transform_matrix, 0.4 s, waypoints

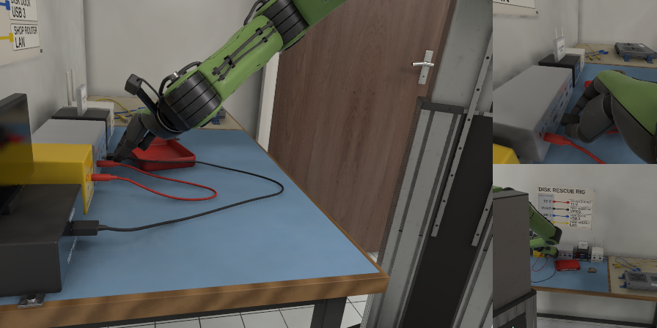R 232 -658 42, 18 -56 -81, -85 -50 16, 7, tips 15 32 124, 15 63 125, 7 45 62, -10 43 56. Base. Camera 768 -240 268, -90 -28 -33, -33 94 10
matrix: 0.496 -0.849 0.184 0.232 -0.657 -0.505 -0.560 -0.658 0.569 0.157 -0.808 0.042; gripper: 0.007; thumb: 0.015 0.032 0.124; index: 0.015 0.063 0.125; middle: 0.007 0.045 0.062; ring: -0.010 0.043 0.056
base: 0.000 0.000 0.000

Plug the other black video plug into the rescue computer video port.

matrix: 0.496 -0.849 0.184 0.235 -0.657 -0.505 -0.560 -0.661 0.568 0.157 -0.808 0.043; gripper: 0.000; thumb: 0.016 0.041 0.121; index: 0.016 0.055 0.123; middle: 0.007 0.045 0.063; ring: -0.010 0.042 0.056
